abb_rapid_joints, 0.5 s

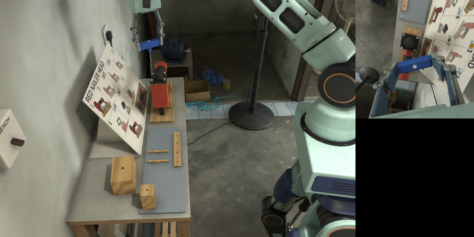R joints 32 52 10 44 -8 84 -154, 605 -315 329, 0 0 -100, 78 62 0, 75. Torso joints 437. Base. Camera 293 633 783, 17 -75 -64, -98 -19 -4
MoveAbsJ [32.5,51.7,10.0,44.3,-8.1,84.4,-153.9], vmax, fine, tool0;
g_MoveTo 74.7;
Set_torso [437.3];
Set_base [0.0,0.0,0.0];

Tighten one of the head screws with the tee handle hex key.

MoveAbsJ [33.3,51.8,12.1,44.4,-9.7,84.3,-165.7], vmax, fine, tool0;
g_MoveTo 65.0;
Set_base [0.0,-0.1,0.0];
